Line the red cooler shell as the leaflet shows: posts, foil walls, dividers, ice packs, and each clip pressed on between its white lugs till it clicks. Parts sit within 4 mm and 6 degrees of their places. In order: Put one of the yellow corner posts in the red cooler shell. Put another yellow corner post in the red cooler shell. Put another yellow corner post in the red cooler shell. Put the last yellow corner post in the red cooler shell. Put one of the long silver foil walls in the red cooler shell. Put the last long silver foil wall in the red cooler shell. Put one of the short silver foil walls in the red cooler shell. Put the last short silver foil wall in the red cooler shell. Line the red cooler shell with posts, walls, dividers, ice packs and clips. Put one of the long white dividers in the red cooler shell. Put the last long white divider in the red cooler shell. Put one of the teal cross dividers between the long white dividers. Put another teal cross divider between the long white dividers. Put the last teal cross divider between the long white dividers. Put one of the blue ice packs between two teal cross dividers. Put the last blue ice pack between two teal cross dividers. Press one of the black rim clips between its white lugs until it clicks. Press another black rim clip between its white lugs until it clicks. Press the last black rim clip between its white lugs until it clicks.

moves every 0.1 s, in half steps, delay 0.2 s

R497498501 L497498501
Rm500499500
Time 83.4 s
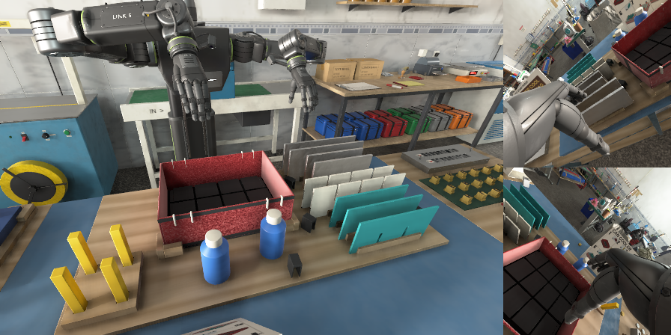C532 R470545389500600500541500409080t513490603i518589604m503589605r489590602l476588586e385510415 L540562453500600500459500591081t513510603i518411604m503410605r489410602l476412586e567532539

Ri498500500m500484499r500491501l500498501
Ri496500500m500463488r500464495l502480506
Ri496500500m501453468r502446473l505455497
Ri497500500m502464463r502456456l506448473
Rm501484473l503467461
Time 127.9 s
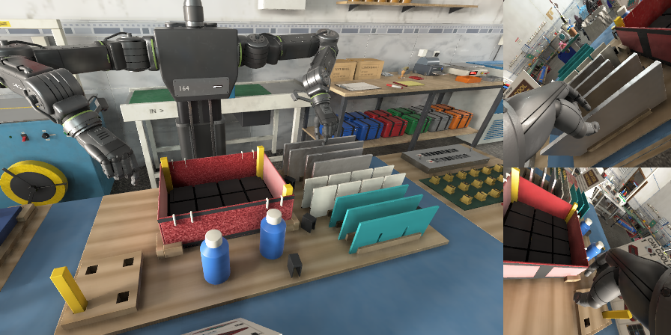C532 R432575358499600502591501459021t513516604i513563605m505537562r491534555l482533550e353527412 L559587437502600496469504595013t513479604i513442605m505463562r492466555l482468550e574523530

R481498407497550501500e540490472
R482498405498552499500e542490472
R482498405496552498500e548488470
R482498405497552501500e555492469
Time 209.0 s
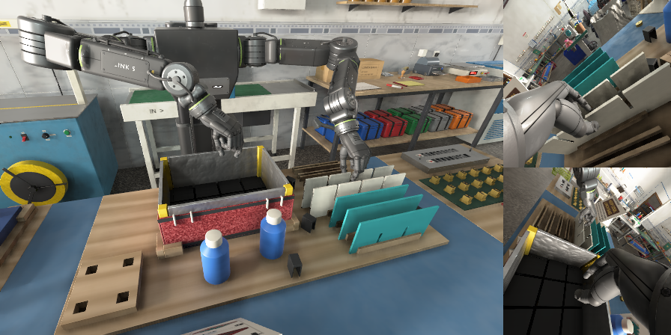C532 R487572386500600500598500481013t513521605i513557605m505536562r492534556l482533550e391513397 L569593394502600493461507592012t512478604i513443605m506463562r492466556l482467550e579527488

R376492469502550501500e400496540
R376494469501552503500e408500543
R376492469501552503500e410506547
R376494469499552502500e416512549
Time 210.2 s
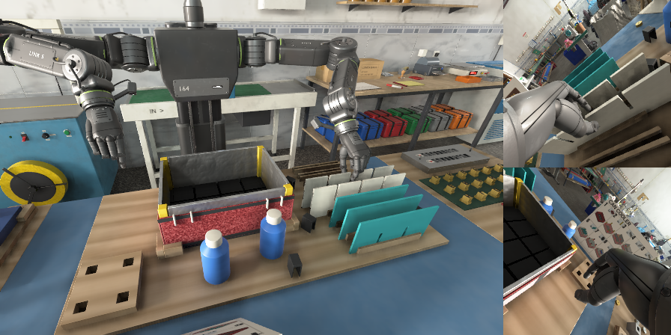C532 R426569369501600500547500412013t513521605i513557605m505536562r492534556l482533550e347516420 L569593394502600493461507592012t512478604i513443605m506463562r492466556l482467550e579527488

R439496485501524503500
R465498491501516503500
hold
hold
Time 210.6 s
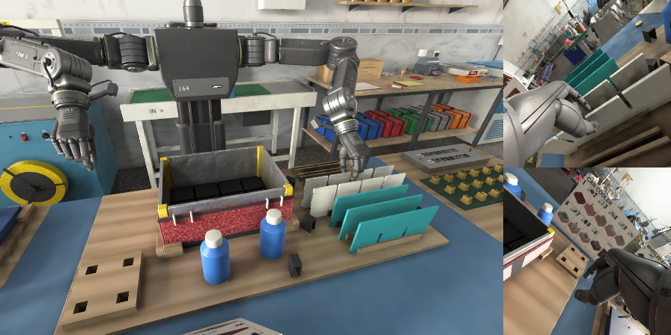C532 R413568365500600500530500405013t513521605i513557605m505536562r492534556l482533550e341519426 L569593394502600493461507592012t512478604i513443605m506463562r492466556l482467550e579527488

hold
hold
Lt500495500i500505500
hold
Li500505500
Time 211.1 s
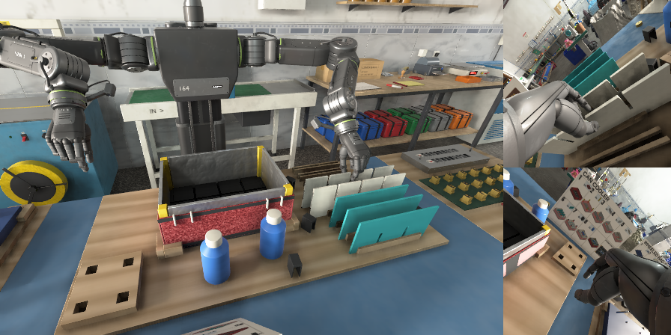C532 R411568364500600500527500404013t513521605i513557605m505536562r492534556l482533550e340519427 L569593394502600493461507592012t512477604i513443605m506463562r492466556l482467550e579527488

Lt500496500i500505500
Lt500496500i501505500
Lt500496500i501506500
Lt500496500i501506500
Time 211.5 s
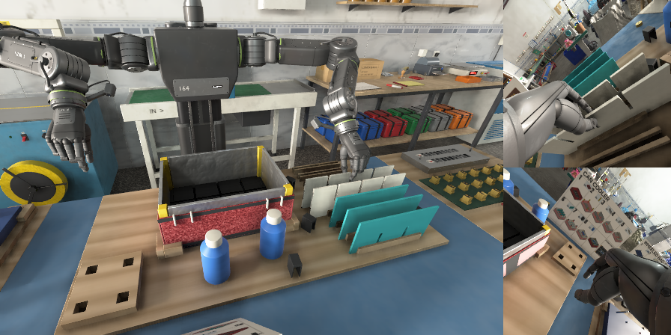C532 R411568364500600500527500404013t513521605i513557605m505536562r492534556l482533550e340519427 L569593394502600493461507592003t512472604i513450606m506463562r492466556l482467550e579527488

Lt500496500i500505500
Lt500499499i500503499
Lt501494498i501507497r500500499
Lt501489496i502510496m500500497r500500497l501500498
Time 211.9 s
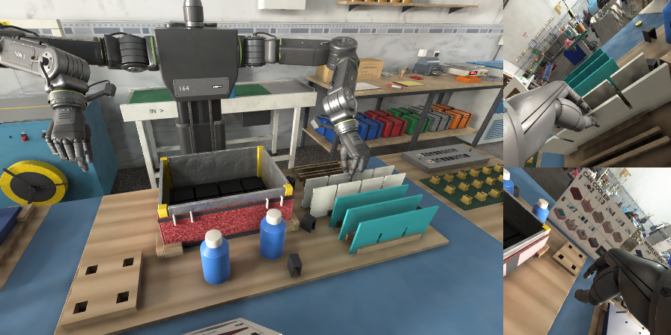C532 R411568365500600500527500404013t513521605i513557605m505536562r492534556l482533550e340519427 L569593394502600493461507592000t512469605i514454606m506463562r492466556l482467550e579527488

Lt502485495i502509496
L499490502i502508496
L499472502t502486495i501507496m500500497r500500498l501500498
L499444502i501508496r500500498
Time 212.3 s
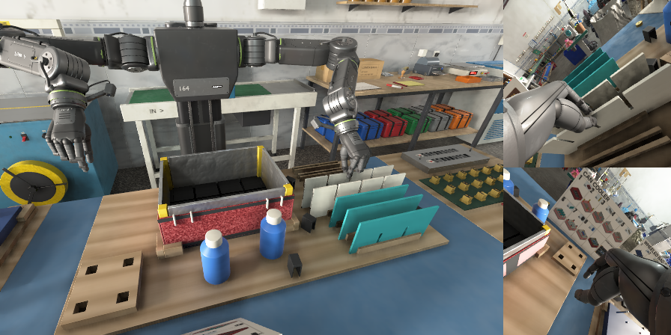C532 R411568364500600500527500404013t513521605i513557605m505536562r492534556l482533550e340519427 L569593394502600493461507592000t512470605i515458605m506463559r492466553l482467548e579527488

L499414502
L498388504i501507496m500500497r500500498l500500498
L498368504
L493366501
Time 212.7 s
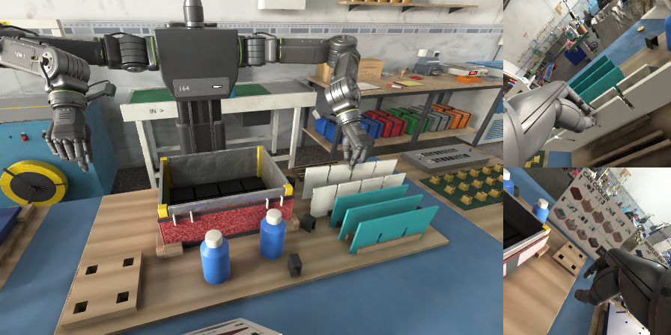C532 R411568364500600500527501404013t513521605i513557605m505536562r492534556l482533550e340519427 L569583394502600493461507592000t513470605i515458605m506463557r492467551l483467546e579525490

L483376499500500500500i501507496m500500498r500499498l500499498e496462498
L463398495
L437424489
L409452483501500498500
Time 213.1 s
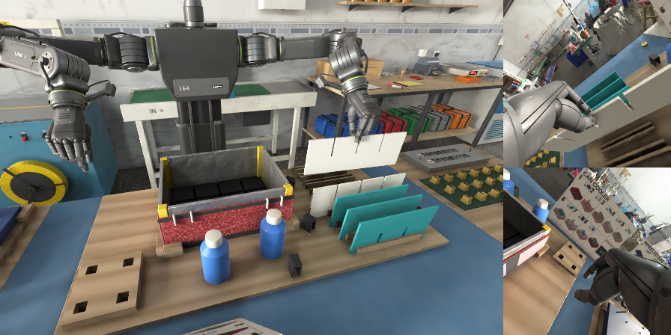C532 R411568365500600500527500404013t513521605i513557605m505536562r492534556l482533550e340519427 L568565394502600493461507592000t512470605i514458605m506463554r492466550l482467545e579520492

L386474477i501507496m500499500r500499499l500499499
L367490476501500498500e471468416
L359496473501500498500e462466405
L357498474e451456401
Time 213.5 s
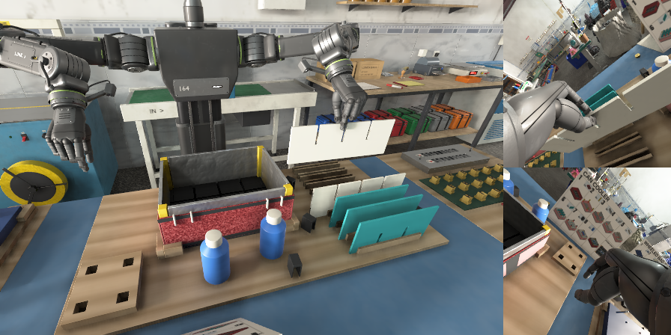C532 R411568365500600500527500404013t513521605i513557605m505536562r492534556l482533550e340519427 L553555391503600493461507592000t512469604i514456606m506462553r492465548l482465543e577515485

L355500473i502511496r499499499e437440399
L356500475501500498500e420420403
L357498474e406414405
L359498474e391418410
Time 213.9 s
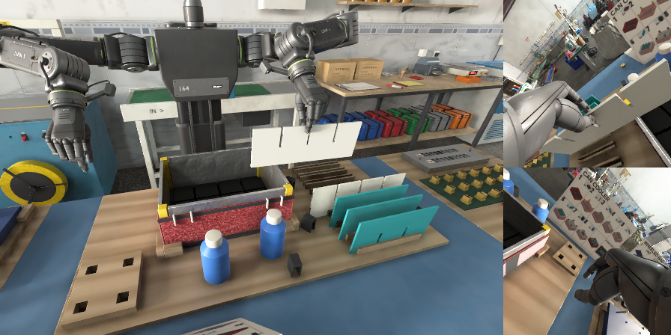C532 R411568364500600500527500404013t513521605i513557605m505536562r492534556l482533550e340519427 L530555385504600494461507592000t512467604i514455605m506462553r491464547l482465543e570508470

L359498474501500498500e385434414
L359500474e375440421
L361498475e375458427
L371498477e380466440
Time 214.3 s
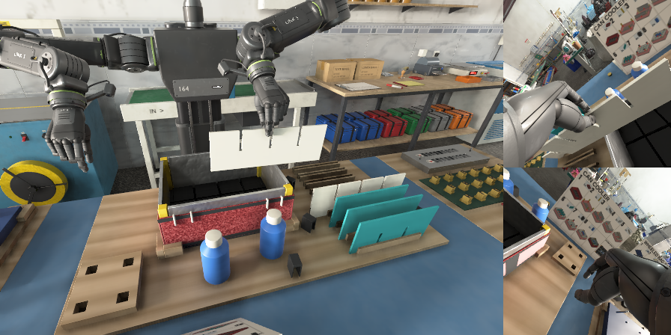C532 R411568364500600500527501404013t513521605i513557605m505536562r492534556l482533550e340519427 L510555381505600494461507592000t512467604i514455605m506462553r491464547l482465543e554495454

L389500481500500500500e390474453
L415504485e412484467
L445512492
L470514498
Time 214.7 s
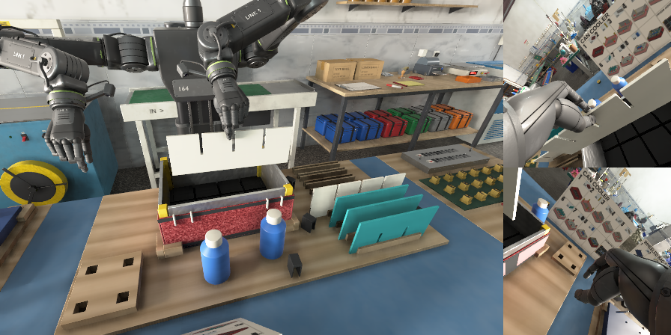C532 R411568364500600500527501404013t513521605i513557605m505536562r492534556l482533550e340519427 L486555376506600495461507592000t512467604i514455605m506462553r491464547l482465543e534488443

L489510500
hold
R501498503
hold
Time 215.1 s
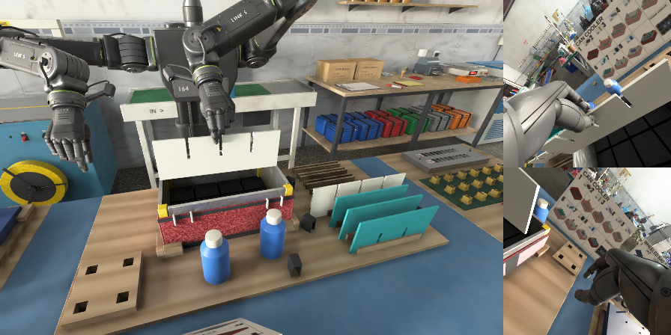C532 R411568364500600500527501404013t513521605i513557605m505536562r492534556l482533550e340519427 L481557375506600495460507592000t512467604i514455605m506462553r491464547l482465543e527487440

hold
hold
R501498503
L505500504
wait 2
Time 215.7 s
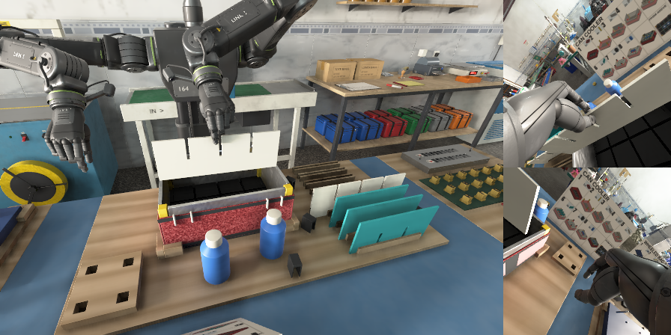C532 R411568364500600500527500404013t513521605i513557605m505536562r492534556l482533550e340519427 L480557374506600495461507592000t512467604i514455605m506462553r491464547l482465543e527488440

hold
L501498503
hold
Lt503489496
Ll501501501
hold
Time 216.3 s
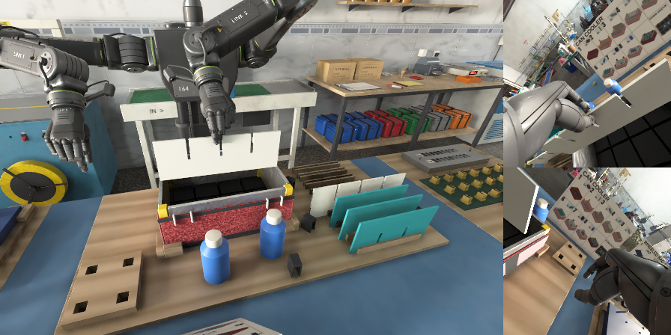C532 R411568364500600500527500404013t513521605i513557605m505536562r492534556l482533550e340519427 L481557375506600495461507592000t512467604i514455605m506462553r491464547l482465543e527488440

hold
Ll501501501
hold
Ll501501501
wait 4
L501498503498502495500
L500498504498504490500
L499498506497506488500
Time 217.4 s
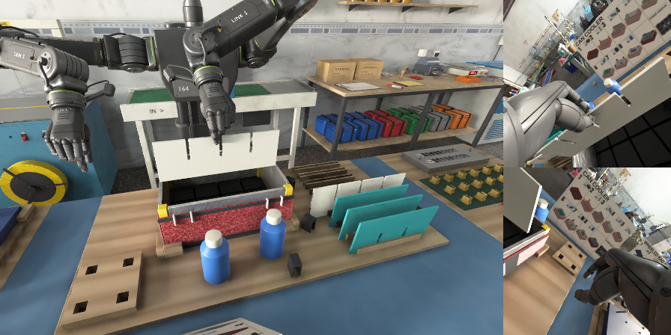C532 R411568364500600500527500404013t513521605i513557605m505536562r492534556l482533550e340519427 L481557375506600495461507592000t513468604i514455605m506462553r491464547l483467544e527488440

L499498506497506488500
L500500504497504492500
L503504503
L503508503
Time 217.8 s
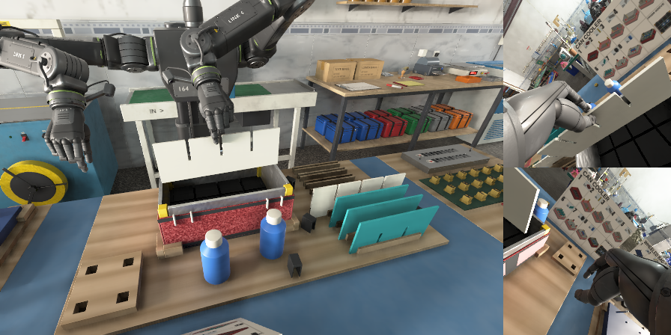C532 R411568364500600500527500404013t513521605i513557605m505536562r492534556l482533550e340519427 L481557375511599493464511593000t513468604i514455605m506462553r491464547l483467544e525487440

L501510503
L501514503
L501518503
L497516503
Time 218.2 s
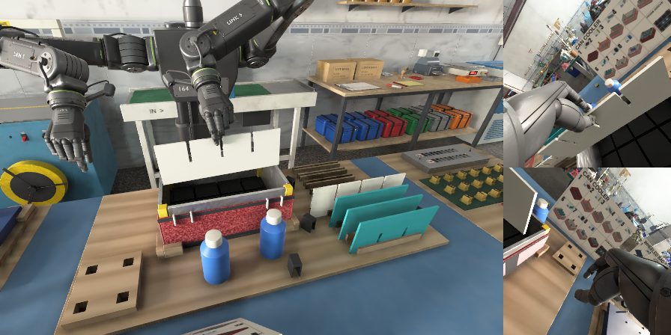C532 R411568364500600500527500404013t513521605i513557605m505536562r492534556l482533550e340519427 L481558375513599492465512593000t513468604i514455605m506462553r491464547l483467544e525487440

L495512502
L496510500
L499508502
L503512503498500504500
